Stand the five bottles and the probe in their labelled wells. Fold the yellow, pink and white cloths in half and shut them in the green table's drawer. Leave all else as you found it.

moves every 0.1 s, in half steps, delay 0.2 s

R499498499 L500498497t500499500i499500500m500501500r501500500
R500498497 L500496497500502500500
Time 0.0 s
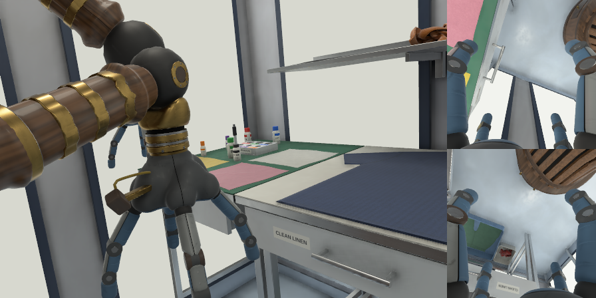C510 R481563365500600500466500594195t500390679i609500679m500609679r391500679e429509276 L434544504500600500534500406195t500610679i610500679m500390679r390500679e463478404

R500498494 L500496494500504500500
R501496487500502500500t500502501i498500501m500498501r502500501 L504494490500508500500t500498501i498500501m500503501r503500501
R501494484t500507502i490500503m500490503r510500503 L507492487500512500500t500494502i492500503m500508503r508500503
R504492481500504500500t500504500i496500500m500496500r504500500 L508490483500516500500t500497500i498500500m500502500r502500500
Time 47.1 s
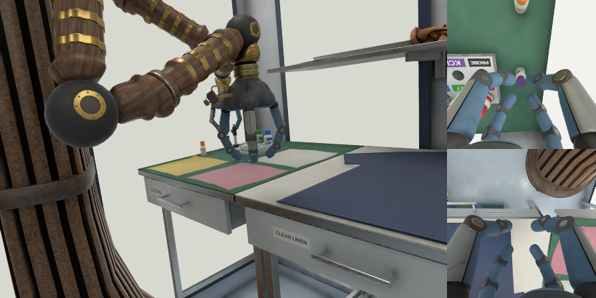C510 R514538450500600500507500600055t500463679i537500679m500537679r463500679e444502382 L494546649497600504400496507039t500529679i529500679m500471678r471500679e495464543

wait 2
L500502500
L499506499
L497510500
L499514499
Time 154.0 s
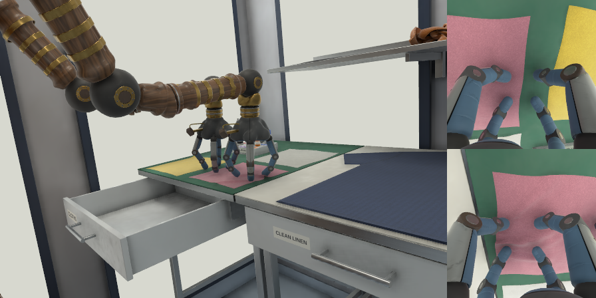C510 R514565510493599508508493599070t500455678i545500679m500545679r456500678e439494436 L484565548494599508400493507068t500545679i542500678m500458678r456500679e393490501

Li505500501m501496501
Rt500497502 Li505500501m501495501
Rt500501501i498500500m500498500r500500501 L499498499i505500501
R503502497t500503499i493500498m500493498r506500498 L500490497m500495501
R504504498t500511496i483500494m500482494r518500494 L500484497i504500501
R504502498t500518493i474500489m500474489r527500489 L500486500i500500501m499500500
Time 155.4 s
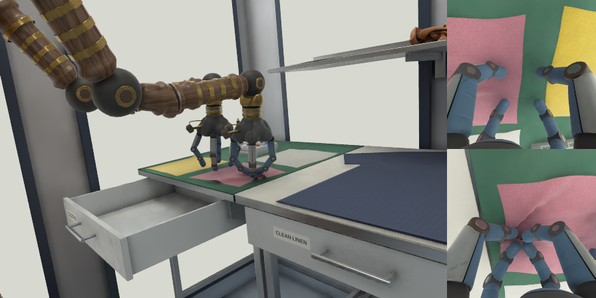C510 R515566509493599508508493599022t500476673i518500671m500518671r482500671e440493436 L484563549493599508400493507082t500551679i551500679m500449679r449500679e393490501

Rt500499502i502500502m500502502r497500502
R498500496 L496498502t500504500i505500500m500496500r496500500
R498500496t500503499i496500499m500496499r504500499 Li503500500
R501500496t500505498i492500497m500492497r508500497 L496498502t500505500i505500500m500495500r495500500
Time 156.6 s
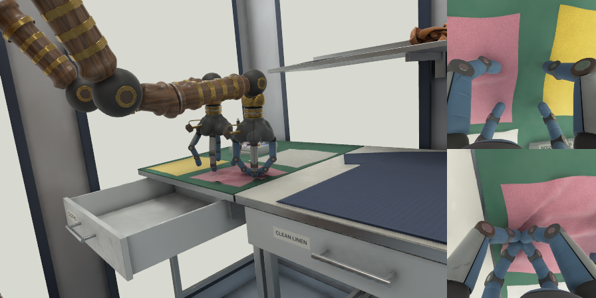C510 R517566507493599508508493599005t500486672i509499670m500510671r490499670e440494436 L484563551493599508400493507109t500565679i564500679m500436679r436500679e393490501

Rt500496503i504501503m500504503r496501503 L497498503
R501500496t500509495i484500491m500484491r515500492 Lt500505500i505500500m500495500r495500500
Rt500518489i471500482m500471482r528500483 L499498501t500503500
R501498496m500476484 L496498502t500505500i505500500m500495500r495500500
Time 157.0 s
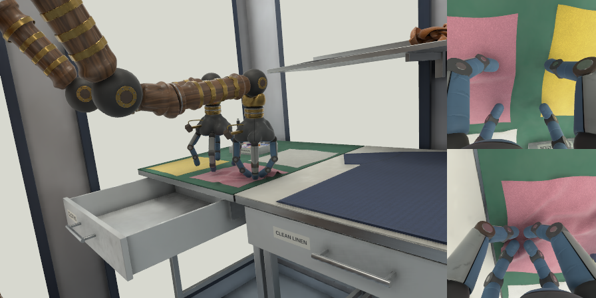C510 R517566507493599508508493599018t500480677i517500676m500518676r483500676e441494435 L483563551493599508400493507119t500569679i569500679m500431679r431500679e393490502

Ri482501488m500481487
Rt500490506i512502507m500511507r488501507
Rt500495506i509501507m500508507r491501507
hold
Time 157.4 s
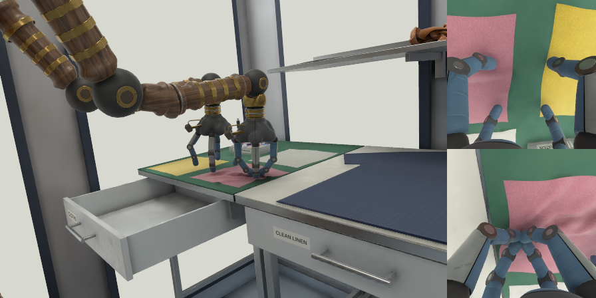C510 R518566506493599508508493599004t500486673i509499672m500510673r491499672e441494435 L483563552493599508400493507129t500574679i574500679m500426679r426500679e393490502

R499500499t500501499i497500499m500496498r503501499
Rt500510494i483500491m500482490r517500491
Rt500512494i481500490m500480489r518500490
Rt500506497i489501494m500489494r511500494
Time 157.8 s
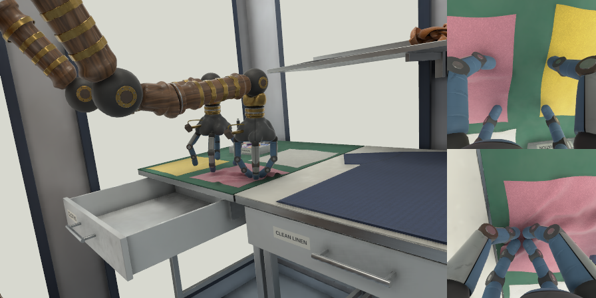C510 R518566506493599508508493599011t500483677i514500677m500514677r486500677e441494435 L483563552493599508400493507129t500575679i574500679m500426679r426500679e393490502

Rt500504498i492501496m500491496r508501496
Rt500502499i495501498m500495498r504501498
Rt500499501i499501500m500499500r501501500
R499496499t500499501i500501500m500499500r500501500
R499494499t500499501i501501500m500501500r499501501
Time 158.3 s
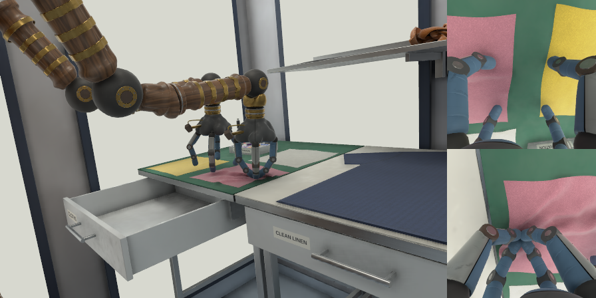C510 R518566506493599508508493599006t500486676i511499676m500511677r489499676e441494435 L483563552493599508400493507129t500575679i574500679m500426679r426500679e393490502

R499490499t500499501i501501501r499501501
R499486499m500500501
R497484500t500499501i501501501m500501501r498500501
R497484500t500498501i503500501m500503501r497500501
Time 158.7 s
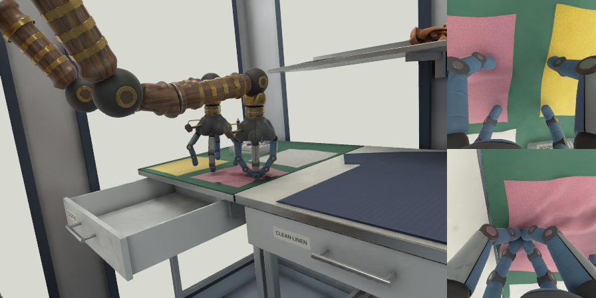C510 R518565506493599508508493599009t500484678i513500678m500513678r488500677e441494435 L483563552493599508400493507129t500575679i574500679m500426679r426500679e393490502

R497488500t500495501i508500501m500507501r492500501
R496492502t500499501i504500501m500504501r496500501
R494496503t500495500i508500501m500507501r492500501
Rt500499500i502500501m500502500r498500501
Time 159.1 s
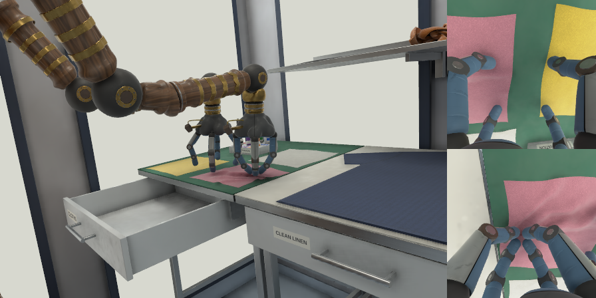C510 R517562506493599508508493599018t500481679i518500679m500518679r482500678e440494435 L483563552493599508400493507129t500575679i574500679m500426679r426500679e393490502

R496498502t500494500i507500500m500507500r493500500
R494498503t500499500i501500500m500501500r499500500
R494498503t500494500i506500500m500506500r494500500
R496498502t500499500i501500500m500501500r499500500
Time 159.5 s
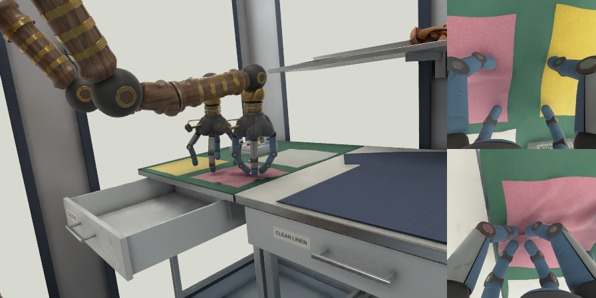C510 R517562507493599508508493599027t500477679i523500679m500523679r477500679e440494436 L483563552493599508400493507129t500575679i574500679m500426679r426500679e393490502

R496496502t500494500i506500500m500507500r494500500
R496498502t500499500i501500500m500502500r498500500
R496498504t500494500i506500500m500506500r493500500
Rt500499500i502500500m500501500r498500500
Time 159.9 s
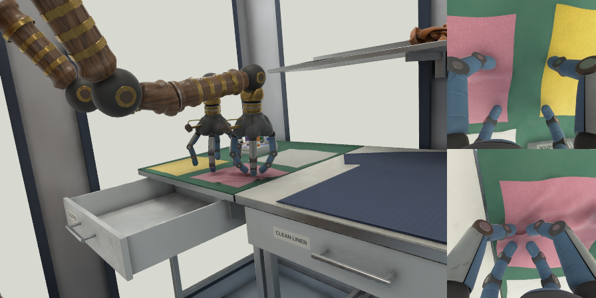C510 R516562508493599508508493599036t500472679i527500679m500528679r473500679e440494436 L483563552493599508400493507129t500575679i574500679m500426679r426500679e393490502

R496496502t500494500i507500500m500506500r494500500
R496498502t500499500i502500500m500502500r499500500
R494498503t500494500i506500500m500507500r494500500
R494498503t500499500i501500500m500502500r499500500
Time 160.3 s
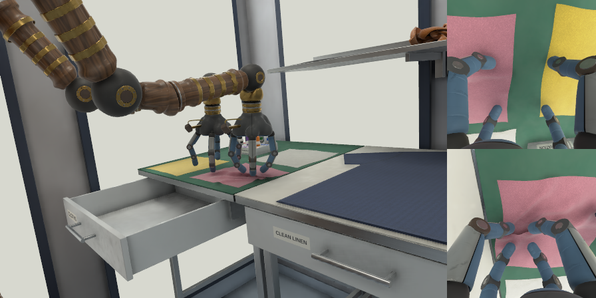C510 R516562509493599508508493599045t500467679i532500679m500532679r468500679e440493436 L483563552493599508400493507129t500575679i574500679m500426679r426500679e393490502

Rt500494500i506500500m500506500r494500500
R496498502t500499500i502500500m500501500r498500500
R496498502t500494500i507500500m500506500r493500500
R494496503t500499500i502500500m500501500r498500500
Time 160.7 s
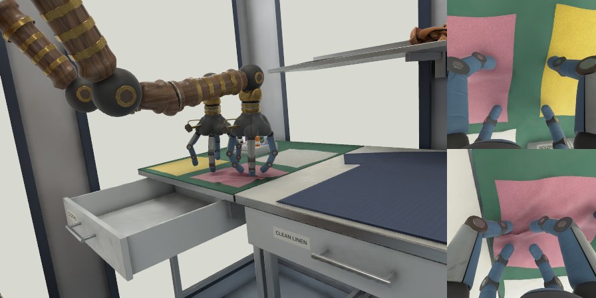C510 R515562509493599508508493599054t500463679i536500679m500537679r464500679e440493436 L483563552493599508400493507129t500575679i574500679m500426679r426500679e393490502

Rt500494500i506500500m500506500r494500500
R496498502t500499500i501500500m500502500r499500500
R496498502t500494500i506500500m500507500r494500500
R496498502t500499500i501500500m500501500r499500500
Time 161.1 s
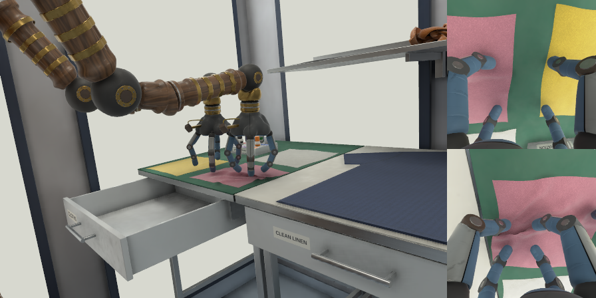C510 R514562510493599508508493599063t500458679i541500679m500541679r459500679e439493437 L483563552493599508400493507129t500575679i574500679m500426679r426500679e393490502

R496498502t500494500i506500500m500506500r494500500
R496498502t500499500i501500500m500501500r499500500
R496496502t500494500i506500500m500506500r494500500
R496496502t500499500i501500500m500501500r499500500
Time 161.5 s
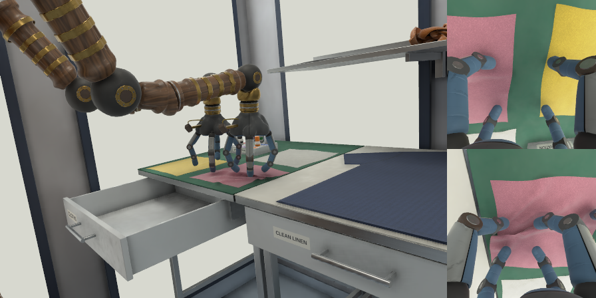C510 R514562511493599508508493599072t500454679i545500679m500546679r455500679e439493437 L483563552493599508400493507129t500575679i574500679m500426679r426500679e393490502

R494498503t500494500i506500500m500506500r494500500
Rt500499500i501500500m500501500r499500500
R496498502t500494500i506500500m500506500r494500500
R497498503t500500499i501500500m500501500r499500500
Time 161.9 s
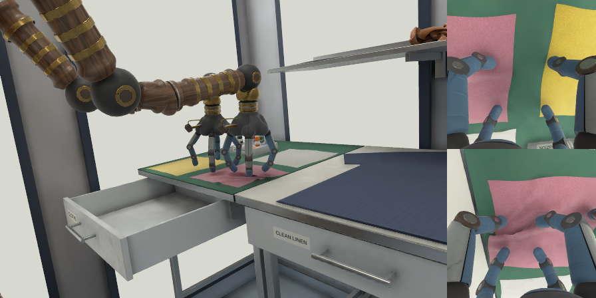C510 R513561512493599508508493599081t500449679i550500679m500550679r450500679e439493437 L483563552493599508400493507129t500575679i574500679m500426679r426500679e393490502

R496498504t500495500i506500500m500506500r494500500
R496496502t500499500i502500500m500501500r498500500
R496496502t500494500i507500500m500506500r493500500
R496498502t500499500i501500500m500501500r499500500
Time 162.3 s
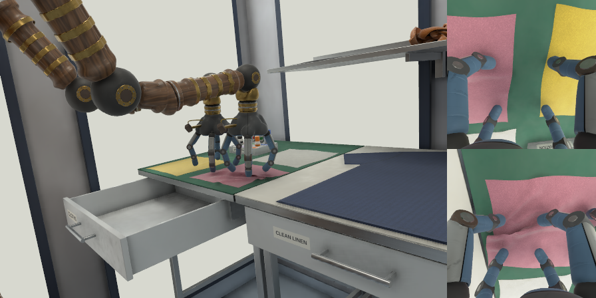C510 R513561513493599508508493599089t500446679i554500679m500554679r446500679e439493437 L483563552493599508400493507129t500575679i574500679m500426679r426500679e393490502

R496498502t500494500i506500500m500506500r494500500
R496498502t500499500i501500500m500502500r499500500
R494498503t500494500i506500500m500507500r494500500
Rt500499500i501500500m500501500r499500500
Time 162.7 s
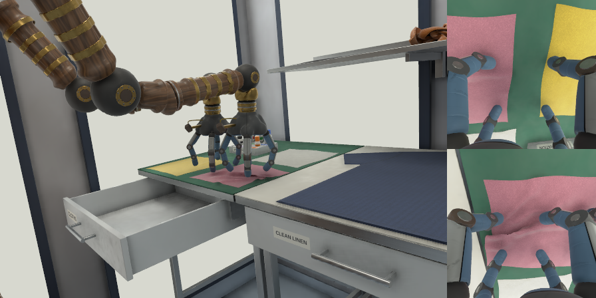C510 R512561513493599508508493599098t500441679i559500679m500558679r441500679e439493438 L483563552493599508400493507129t500575679i574500679m500426679r426500679e393490502

R496496502t500494500i506500500m500506500r494500500
R496496502t500499500i502500500m500501500r498500500e498494511
Rt500494500i507500500m500506500r493500500
Rt500490500i511500500m500511500r489500500
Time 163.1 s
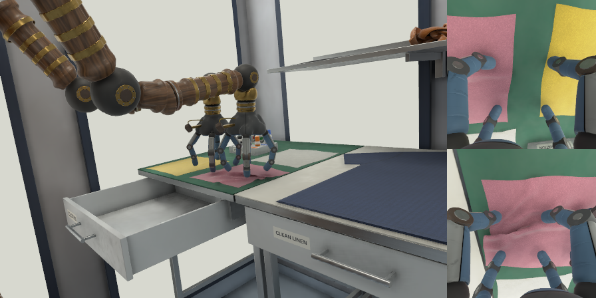C510 R511561514493599508508493599106t500437679i563500679m500563679r437500679e438493438 L483563552493599508400493507129t500575679i574500679m500426679r426500679e393490502

Rt500489500i511500500m500511500r489500500
hold
hold
hold
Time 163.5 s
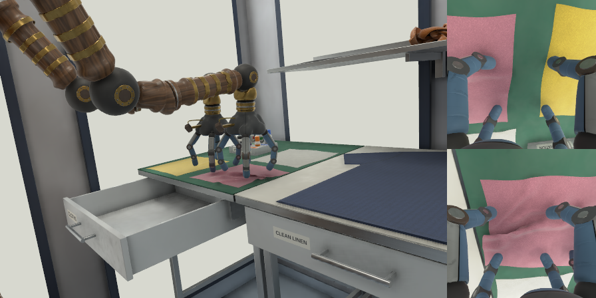C510 R511561514493599508508493599127t500426679i573500679m500573679r427500679e438493439 L483563552493599508400493507129t500575679i574500679m500426679r426500679e393490502

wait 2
R500500497t500502500i498500500m500498500r502500500
R501500496499500499500t500503500i495500500m500495500r505500500
R503500494497500497500t500502500i498500500m500498500r502500500
R503500494496500496500t500503500i497500500m500496500r504500500
R504500493t500509499i488500499m500488499r512500499
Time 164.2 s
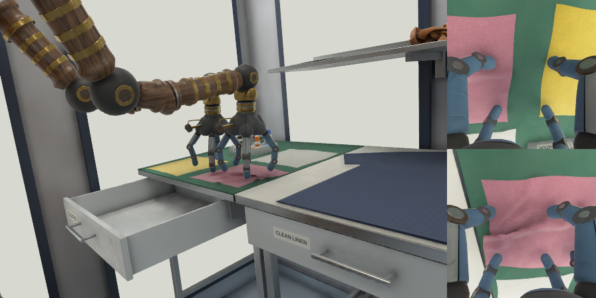C510 R512561513494600507508494599124t500428679i572500679m500571679r429500679e438493439 L483563552493599508400493507129t500575679i574500679m500426679r426500679e393490502

R504500493497500497500t500504500i496500500m500497500r504500500
R504502493496500496500t500506499i491500499m500491499r509500499
R504502493496500496500t500501500i501500500m500501500r499500500
R504502493496500496500t500502500i499500500m500499500r501500500
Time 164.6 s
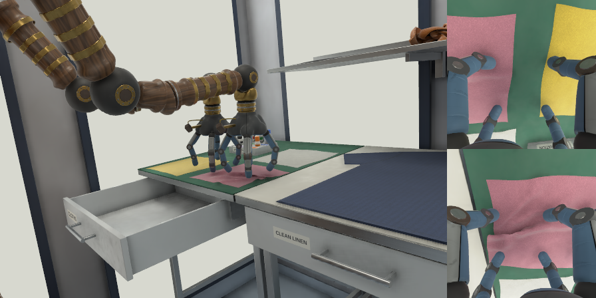C510 R513562512496600504508496600111t500434679i565500679m500564679r436500679e438493439 L483563552493599508400493507129t500575679i574500679m500426679r426500679e393490502

R504502493t500502500i497500500m500497500r503500500
R504502493498500496500t500505500i491500499m500491499r509500499
R503504494498500496500t500501500i499500500m500499500r501500500
R501506496497500497500t500501500
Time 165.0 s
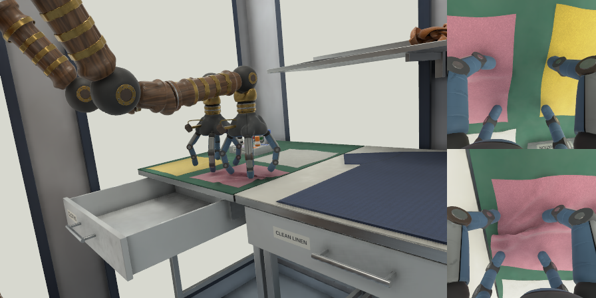C510 R514563511498600501508499600105t500437678i562500679m500561679r439500678e438493438 L483563552493599508400493507129t500575679i574500679m500426679r426500679e393490502

R500508497r496500501
R499508499
R499508499m500501500
R499506499
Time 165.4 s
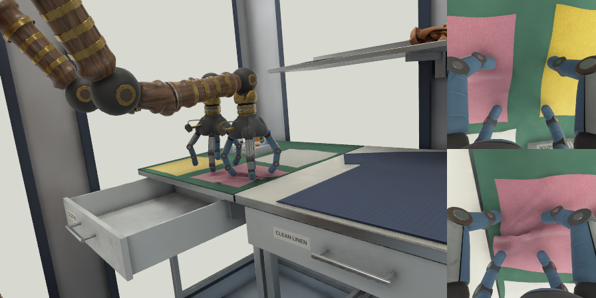C510 R515565510500600500508500600103t500438678i561500679m500561679r439500679e439493438 L483563552493599508400493507129t500575679i574500679m500426679r426500679e393490502

R499504499
R499502499
hold
hold
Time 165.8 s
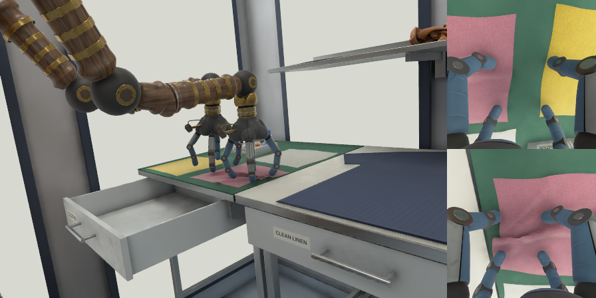C510 R515566510500600500508500600103t500438678i561500679m500561679r439500679e439493438 L483563552493599508400493507129t500575679i574500679m500426679r426500679e393490502

Ri498500500m500498500r502500500
Rt500505500i493500499m500493499r508500499
Rt500501500i498500500m500499500r502500500
Rt500505500i492500499m500493499r508500499
Rt500501500i499500500m500500501r501500500
Rt500502500i497500500m500497500r504500500
Rt500508499i489500498m500489498r512500498
Rt500514497i481500496m500480495r520500495
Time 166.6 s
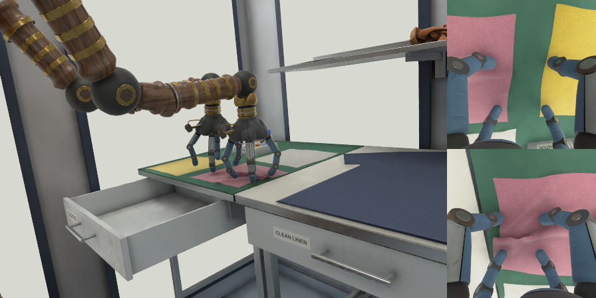C510 R515566510500600500508500600094t500443678i556500678m500556678r443500678e439493438 L483563552493599508400493507129t500575679i574500679m500426679r426500679e393490502

Rt500518495i476500493m500476493r525500493
Rt500511497i486500496m500486496r515500496
R499498499t500504499i495500499m500495499r505500499
Rt500495503i507500504m500508504r493500504
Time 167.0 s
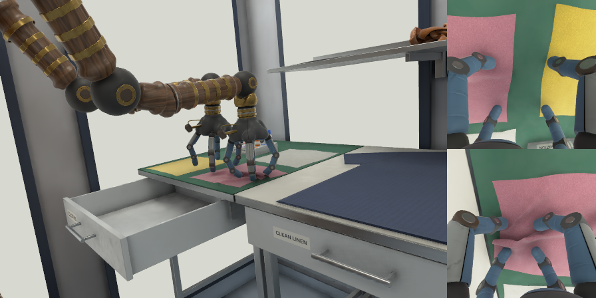C510 R515566510500600500508500600056t500459675i535500673m500535673r465500673e439493438 L483563552493599508400493507129t500575679i574500679m500426679r426500679e393490502

Rt500489504i516500506m500516506r484500506
Rt500489504i517500505m500517505r483500505
hold
Ri507500501m500508501r492500501
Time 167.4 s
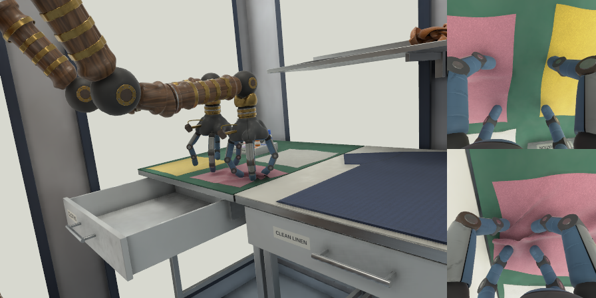C510 R515566510500600500508500600070t500453678i543500677m500543677r457500677e439493438 L483563552493599508400493507129t500575679i574500679m500426679r426500679e393490502

Rt500498500i504500501m500506501r494501501
Rt500498500i503500501m500505501
Rt500502499i498500500m500499500r501500500
Rt500507499i493500499m500493499r507500499
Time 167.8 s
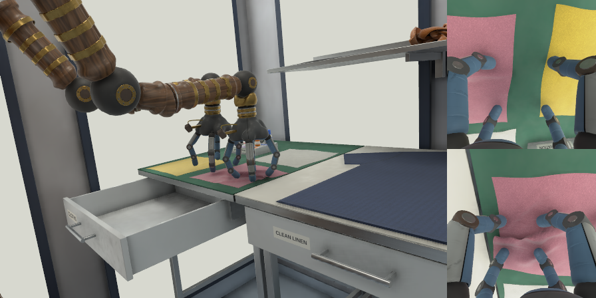C510 R515566510500600500508500600083t500449679i551500679m500551678r449500678e439493438 L483563552493599508400493507129t500575679i574500679m500426679r426500679e393490502

Rt500510498i487500497m500487497r513500497
Rt500510497i486500496m500486496r515500496
Rt500509498i488500497m500488497r513500497
Rt500504500i496500500m500496500r505500500
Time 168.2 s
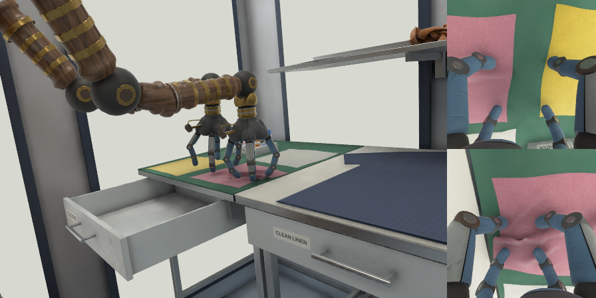C510 R515566510500600500508500600066t500457677i542500677m500542677r458500677e439493438 L483563552493599508400493507129t500575679i574500679m500426679r426500679e393490502

Rt500501501i500500501m500500501r500500501
Ri503500502m500502502r497500502
Rt500499501m500502501
Rt500497502i504500502m500504502r496500502
Rt500497502i505500502m500505502r495500502
Rm500504502
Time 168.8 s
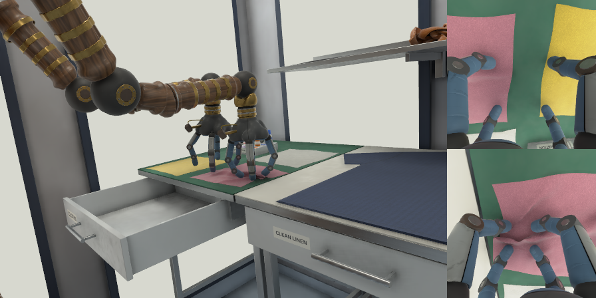C510 R515566510500600500508500600057t500461678i538500677m500538677r462500677e439493438 L483563552493599508400493507129t500575679i574500679m500426679r426500679e393490502

Rt500497501
Rr497500501
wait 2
Rt500501500i498500500m500498500r501500500
Rt500506498i492500498m500492498r508500498
Rt500510496i486500495m500486495r514500495
Rt500510496i486500495m500487495r514500495
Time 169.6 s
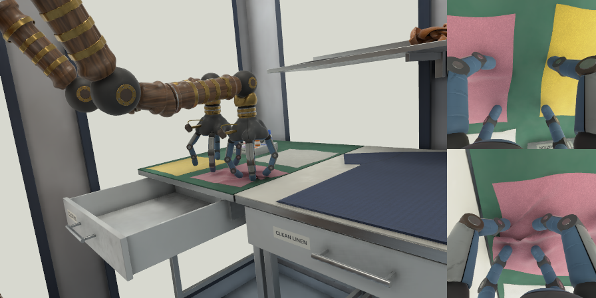C510 R515566510500600500508500600061t500459679i540500678m500540678r460500678e439493438 L483563552493599508400493507129t500575679i574500679m500426679r426500679e393490502

Rt500508497i490500496m500490496r510500496
Rt500504500i495500499m500495499r505500499
Rt500504500i496500499m500496499r504500499
Rt500503500i496500500m500496500r504500500
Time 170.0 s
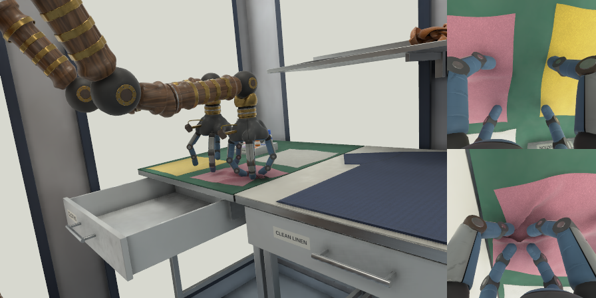C510 R515566510500600500508500600035t500471674i525500673m500525673r475500673e439493438 L483563552493599508400493507129t500575679i574500679m500426679r426500679e393490502

Rt500504499i496500499m500496499r504500499
Rt500503500i497500500m500497500r503500500
Rt500503500i497500500m500497500r503500500
hold
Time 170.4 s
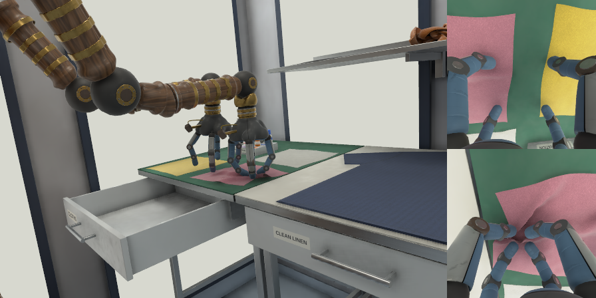C510 R515566510500600500508500600025t500476674i520500673m500520673r480500673e439493438 L483563552493599508400493507129t500575679i574500679m500426679r426500679e393490502

Rt500503499i496500499m500496499r504500499
hold
Rt500504499i496500498m500496498r504500498
Rt500505498i494500497m500494497r506500497
Rt500507497i490501495m500491495r509500495
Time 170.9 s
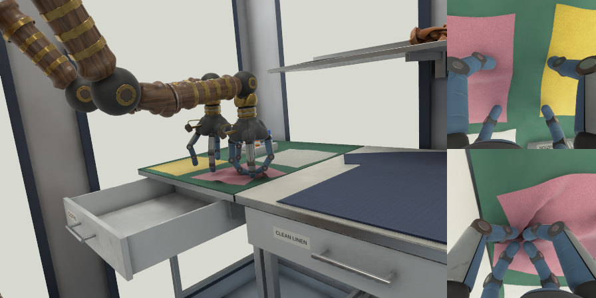C510 R515566510500600500508500600017t500480673i517499672m500517672r484500672e439493438 L483563552493599508400493507129t500575679i574500679m500426679r426500679e393490502

Rt500509496i487501493m500488494r512500494
Ri490501495
Rt500505499i493501497m502493497r507499498
Rt500503499i495501498m502495498r504499499
